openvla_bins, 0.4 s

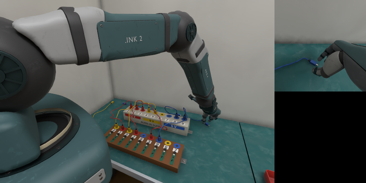R 390 164 751, -3 78 62, 95 -18 27, 14, tips 15 26 124, 16 67 125, 6 43 74. Base. Camera 508, -6 -92 -39

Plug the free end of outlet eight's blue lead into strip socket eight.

135 136 142 128 128 128 38 128 128 128 128 128 128 128 128 128 128 128 128
